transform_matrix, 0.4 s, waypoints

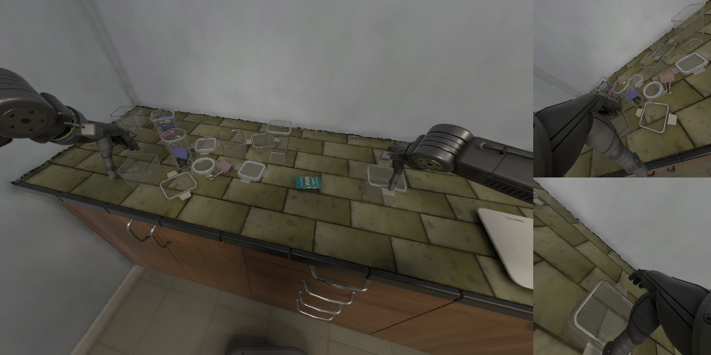R 541 -348 101, 10 -3 -99, 94 -32 10, 81, tips 13 -29 92, 18 108 92, 3 108 93, -11 108 90, -25 103 72. L 485 327 194, 0 0 -100, -100 0 0, 81, tips 13 10 103, 18 -89 104, 3 -90 105, -11 -90 102, -24 -88 86. Base. Head 0 45. Camera 135 0 485, 71 0 -71, 0 -100 0
right matrix: 0.319 0.943 0.097 0.541 0.948 -0.317 -0.032 -0.348 0.000 0.103 -0.995 0.101; gripper: 0.081; thumb: 0.013 -0.029 0.092; index: 0.018 0.108 0.092; middle: 0.003 0.108 0.093; ring: -0.011 0.108 0.090; little: -0.025 0.103 0.072
left matrix: 0.001 -1.000 -0.003 0.485 -1.000 -0.001 0.000 0.327 0.000 0.003 -1.000 0.194; gripper: 0.081; thumb: 0.013 0.010 0.103; index: 0.018 -0.089 0.104; middle: 0.003 -0.090 0.105; ring: -0.011 -0.090 0.102; little: -0.024 -0.088 0.086
base: 0.000 0.000 0.000
head: -0.003 0.782

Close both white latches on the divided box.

right matrix: 0.319 0.943 0.096 0.541 0.948 -0.317 -0.033 -0.348 -0.001 0.102 -0.995 0.093; index: 0.017 0.108 0.092; ring: -0.011 0.109 0.090; little: -0.025 0.103 0.073
left matrix: 0.002 -1.000 -0.002 0.485 -1.000 -0.002 0.001 0.327 -0.001 0.002 -1.000 0.194
